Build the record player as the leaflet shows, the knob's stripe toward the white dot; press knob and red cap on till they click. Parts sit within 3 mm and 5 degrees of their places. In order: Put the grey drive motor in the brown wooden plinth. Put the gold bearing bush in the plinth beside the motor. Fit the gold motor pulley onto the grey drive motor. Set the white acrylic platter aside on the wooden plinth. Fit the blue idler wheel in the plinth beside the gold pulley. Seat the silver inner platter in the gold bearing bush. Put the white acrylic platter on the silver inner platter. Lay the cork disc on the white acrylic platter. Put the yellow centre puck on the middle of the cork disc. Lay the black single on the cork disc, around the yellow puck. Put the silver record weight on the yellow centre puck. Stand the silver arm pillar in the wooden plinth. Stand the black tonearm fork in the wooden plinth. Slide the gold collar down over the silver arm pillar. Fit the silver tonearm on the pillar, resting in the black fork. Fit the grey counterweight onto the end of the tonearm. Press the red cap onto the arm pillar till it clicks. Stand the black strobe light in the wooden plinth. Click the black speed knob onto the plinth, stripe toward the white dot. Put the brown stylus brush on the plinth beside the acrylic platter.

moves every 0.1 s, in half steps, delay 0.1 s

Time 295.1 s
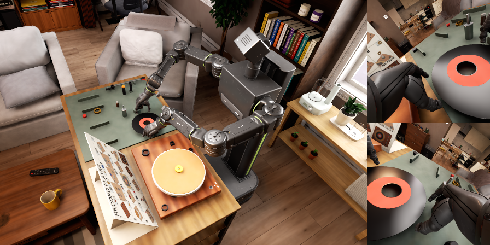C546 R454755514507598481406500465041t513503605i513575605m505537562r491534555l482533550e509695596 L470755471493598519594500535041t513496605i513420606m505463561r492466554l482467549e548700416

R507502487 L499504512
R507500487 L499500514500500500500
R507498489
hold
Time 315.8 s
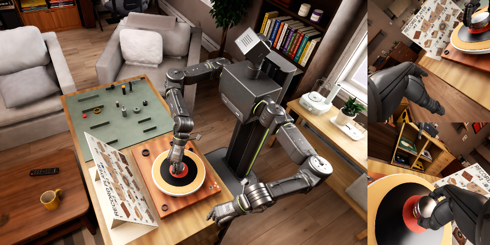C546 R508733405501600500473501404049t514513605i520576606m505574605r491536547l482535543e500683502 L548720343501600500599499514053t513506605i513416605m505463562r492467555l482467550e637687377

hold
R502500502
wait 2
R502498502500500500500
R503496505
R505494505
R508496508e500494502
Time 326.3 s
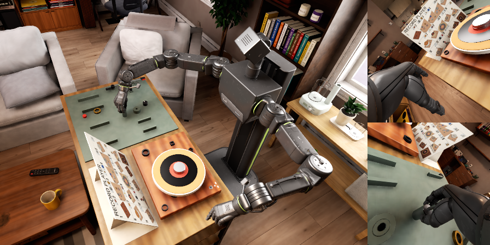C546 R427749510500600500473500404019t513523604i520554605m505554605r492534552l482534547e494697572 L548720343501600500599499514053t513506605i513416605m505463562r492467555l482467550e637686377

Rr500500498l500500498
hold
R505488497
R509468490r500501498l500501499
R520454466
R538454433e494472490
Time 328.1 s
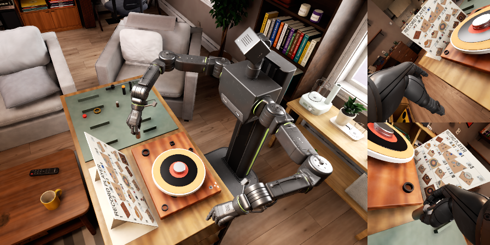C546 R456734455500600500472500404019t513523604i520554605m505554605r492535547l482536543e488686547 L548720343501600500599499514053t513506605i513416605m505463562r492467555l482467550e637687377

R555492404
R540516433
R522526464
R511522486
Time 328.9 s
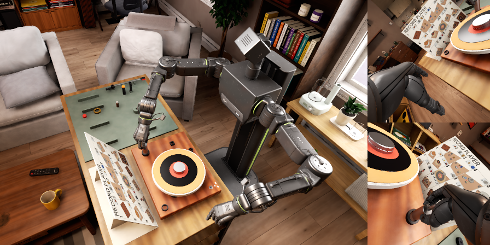C546 R467735436500600500472500404019t513523604i520554605m505554605r492535547l482536543e489685531 L548720343501600500599499514053t513506605i513416605m505463562r492467555l482467550e637687377

hold
hold
R501498506
hold
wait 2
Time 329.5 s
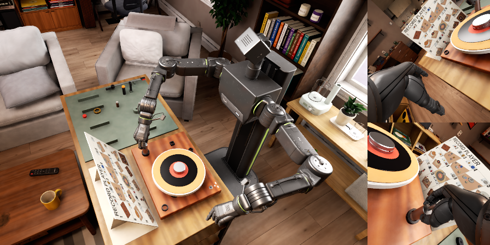C546 R467735436500600500472500404019t513523604i520554605m505554605r492535547l482536543e489685532 L548720343501600500599499514053t513506605i513416605m505463562r492467555l482467550e637687377

hold
R502500502
R502504502
R502508502
R502510502
R502510502500502502500
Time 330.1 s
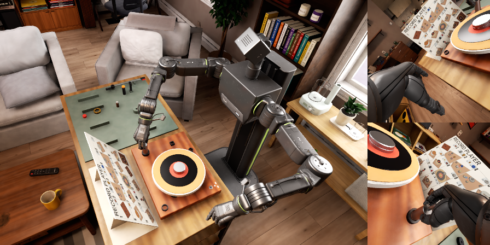C546 R467736436500600500472500404019t513523604i520554605m505554605r492535547l482536543e489686532 L548720343501600500599499514053t513506605i513416605m505463562r492467555l482467550e637687377

R502510502
R502510502
R502510502500500500500
R502510502
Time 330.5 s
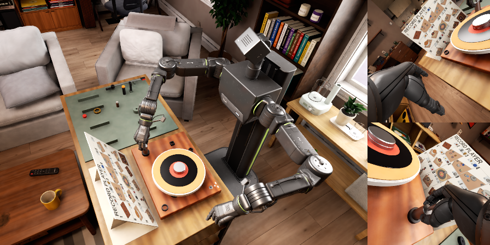C546 R467738436499600500472499404019t513523604i520554605m505554605r492535547l482536543e489686532 L548720343501600500599499514053t513506605i513416605m505463562r492467555l482467550e637687377

R502510502
R502510502
hold
hold
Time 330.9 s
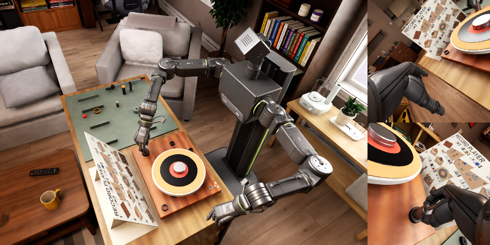C546 R467740436499600500472500404019t513523604i520554605m505554605r492535547l482536543e489687531 L548720343501600500599499514053t513506605i513416605m505463562r492467555l482467550e637687377

hold
Rt501511497i499494498m500495498r500501500
Rt500504499i500498499m500498499r500501500
Rt500499500i500501500m500501500r500499500
Rt500499500i500501500m500501500r500499500
Rt500499500i500502500m500502500
Rt500498500i500503500m500503500
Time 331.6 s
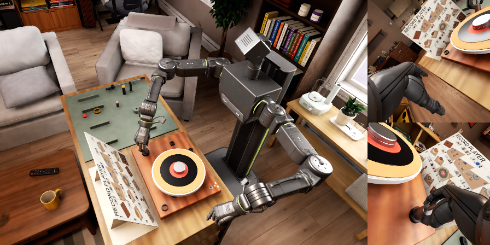C546 R467740436499600500472500404022t513521604i520556605m505556605r492535547l482536543e489688531 L548720343501600500599499514053t513506605i513416605m505463562r492467555l482467550e637687377

Rt500495500i500507500m500506500r500500501l500499501
Rt500494500m500506500r500498502l500498504
Rt500497500r500499505l500499503
Rl501499505
R501494504r500500503
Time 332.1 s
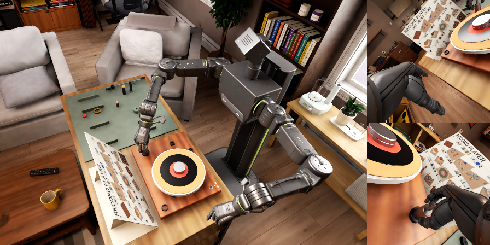C546 R467741436499600500472500404034t513516604i521562605m505562605r492534549l482534545e489688531 L548720343501600500599499514053t513506605i513416605m505463562r492467555l482467550e637687377

R501474504i499500500l501499502
R501448506r500500502l500500501
R495420523l500500501
R489408549500502500500t500503500i500497500m500497500r500500502e499454543
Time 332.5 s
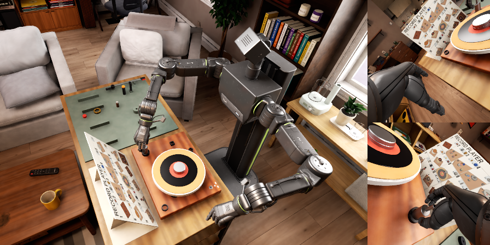C546 R467737436499600500472500404035t513516604i520563605m505563605r492534553l482533549e489686532 L548720343501600500599499514053t513506605i513416605m505463562r492467555l482467550e637687377

R477428585500512500500t500505500i500495500m500495500
R468460614500520500500
R462488633500526500500t500504500i500498500m500498500
R460502643500526498500t499501500i500499500m500499500
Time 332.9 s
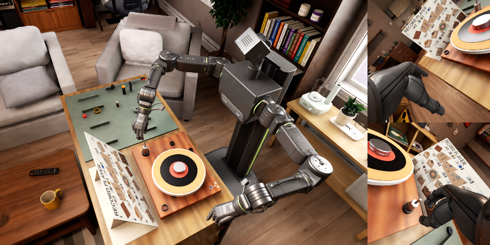C546 R464726444499600500469499405028t513519604i520559605m505559605r492534555l482533550e488680542 L548720343500600500599499514053t513506605i513416605m505463562r492467555l482467550e637687377

R459508646500526498500t500502500i500498500m500498500e518500619
R459508646500526498500t499500500i500499500m500499500
R459510646502524498500
R461510647502524498500m500501500
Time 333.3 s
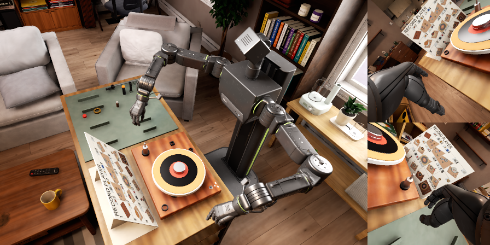C546 R458726466499600499455499411023t513521604i520557605m505557605r492534555l482533550e491680562 L548720343501600500599499514053t513506605i513416605m505463562r492467555l482467550e637686377

R458510648502524498500
R458510648500526500500
R458510648500526500500
R459510646500526500500
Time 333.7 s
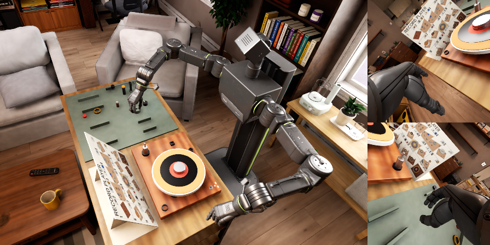C546 R451728490499600500443500418024t512521604i520557605m505558605r492534555l482533550e497683579 L548720343500600500599499514053t513506605i513416605m505463562r492467555l482467550e637686377

R459510645502524500500
R459510645502524500500
R459510645502524498500
R459508646500524498500
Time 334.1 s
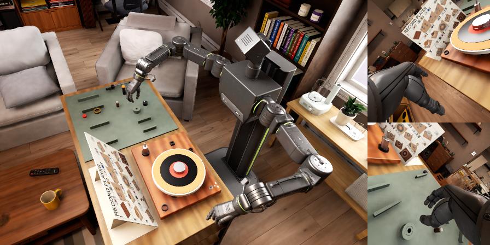C546 R444729513499600500432499426024t512521604i520557605m505558605r492534555l482533550e506686592 L548720343501600500599499514053t513506605i513416605m505463562r492467555l482467550e637686377

R459508646500524500500
R461508645500526500500
R461508645502526500500
R460508643502526500500
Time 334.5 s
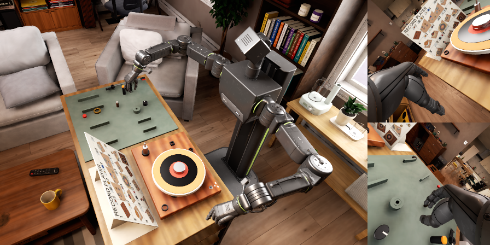C546 R436731540500600499422500438024t512521604i520557605m505558605r492534555l482533550e513688600 L548720343501600500599499514053t513506605i513416605m505463562r492467555l482467550e637686377

R462510633502524500500
R467514620502522500500
R476526587500516500500
R485538556
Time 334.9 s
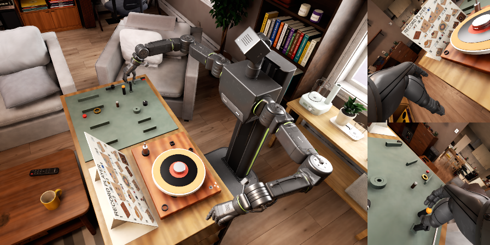C546 R429733561500600500414500449024t512521604i520557605m505558605r492534555l482533550e517688603 L548720343501600500599499514053t513506605i513416605m505463562r492467555l482467550e637686377

R494532527
hold
R502506502
hold
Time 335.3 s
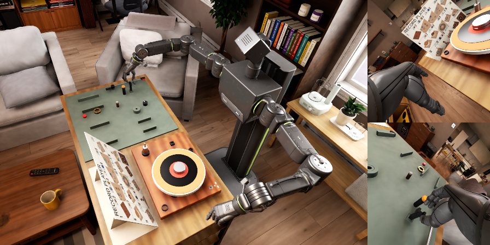C546 R427738569500600500412500452024t512521604i520557605m505558605r492534555l482533550e518689604 L548720343501600500599499514053t513506605i513416605m505463562r492467555l482467550e637686377

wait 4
R502498498
hold
R502498498
hold
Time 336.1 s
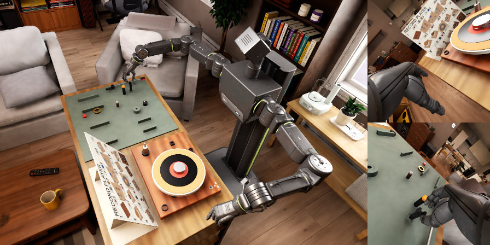C546 R427738568500600500412500452024t512521604i520557605m505558605r492534555l482533550e518689604 L548720343501600500599499514053t513506605i513416605m505463562r492467555l482467550e637686377

hold
R502514500500498502500
R500530500502494502500
R500542500
R502542500
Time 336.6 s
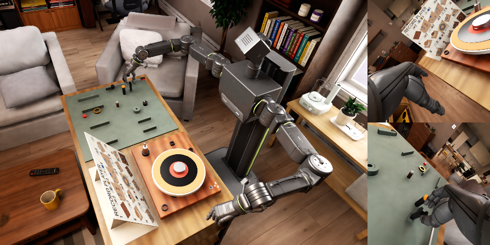C546 R427740568500600500413500451024t512521604i520557605m505558605r492534555l482533550e517689604 L548720343501600500599499514053t513506605i513416605m505463562r492467555l482467550e637686377

R502530500
hold
hold
Rt500503500i500497500m500497500
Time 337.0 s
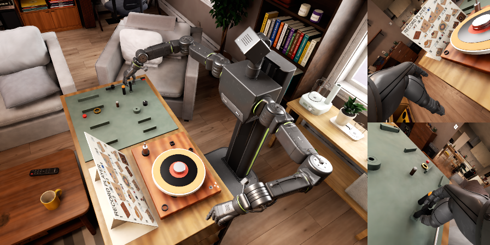C546 R427746568499600501413500450024t512521604i520557605m505558605r492534555l482533550e517690603 L548720343501600500599499514053t513506605i513416605m505463562r492467555l482467550e637686377

Rt500505500i500495500m500495500
Ri500495500m500495500
Rt500504500i500495500m500495500
Rt500504500i500495500m500495500
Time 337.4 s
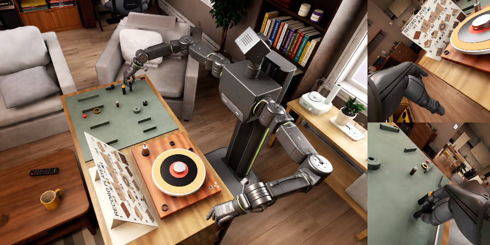C546 R427746568499600501413500450015t512525604i520552605m505553605r492534555l482533550e517690603 L548720343501600500599499514053t513506605i513416605m505463562r492467555l482467550e637686377

Rt500504500i500495500m500495500
Ri500494500m500495500
Rt501503499i500498499m500499499
Rt501508497i499497498m500498498r500500499l500500499
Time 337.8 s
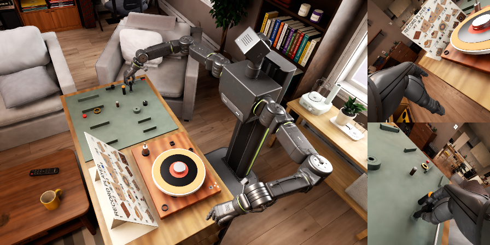C546 R427746568499600501413500450009t512527605i520548606m506549606r492534555l482533550e517690603 L548720343501600500599499514053t513506605i513416605m505463562r492467555l482467550e637686377

Rt502514495i499496497m499496497r500500497l500500498
Ri499495498m499495498
Ri499494498r500500498l501500498
Rt501511497r500500498l501500498
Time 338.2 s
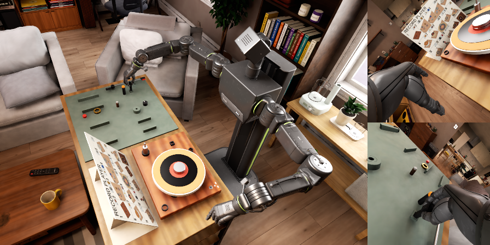C546 R427746568499600501413500450008t513529604i520549605m505549605r492534552l482533548e517690603 L548720343501600500599499514053t513506605i513416605m505463562r492467555l482467550e637686377

Rr500500498
Rr500500498l500500498
hold
Rm500494497r499500498l500500498
R502486500
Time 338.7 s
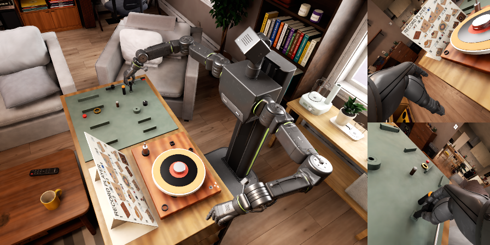C546 R427746568499600501413500450008t512529604i520549605m505549605r492533550l482533545e517690603 L548720343501600500599499514053t513506605i513416605m505463562r492467555l482467550e637686377

R502462500
R511442486498500498500
R525434461m500495498r500501499l500501499
R544442432499502496500
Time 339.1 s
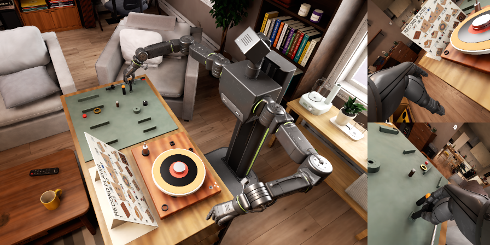C546 R427742568499600500413500450008t512528604i520549605m505549605r492533549l482533544e517690604 L548720343501600500599499514053t513506605i513416605m505463562r492467555l482467550e637686377

R558460407497502493500
R568476390498502491500
R572486383498502491500
R574488381498502491500r500501499l500501499
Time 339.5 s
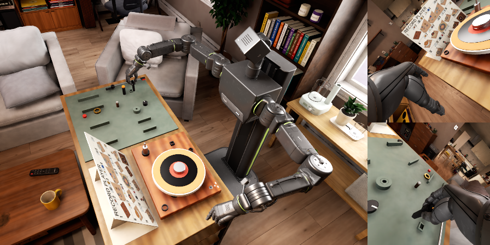C546 R435734555502600499413502451008t512529604i520549605m506549605r492534548l482534543e519689605 L548720343501600500599499514053t513506605i513416605m505463562r492467555l482467550e637686377

R574490381496504491500
R574490379496504489500
R574490379496502489500
R574490381496502491500e457492462 Le498500502
